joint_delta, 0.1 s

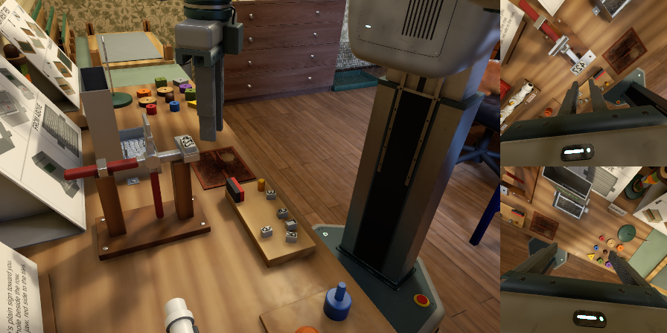R joints -11 121 18 118 -60 80 -147, 444 -444 347, 0 0 -100, 0 -100 0, 128. L joints 95 10 -92 96 -86 88 33, 556 -54 198, 0 -1 -100, -80 -59 0, 26. Torso joints 711. Base. Camera 843 357 452, -56 -62 -55, -75 66 3

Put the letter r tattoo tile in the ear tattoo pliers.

R499499499501498499501500 L500543483553497485804500 T501 B500500500
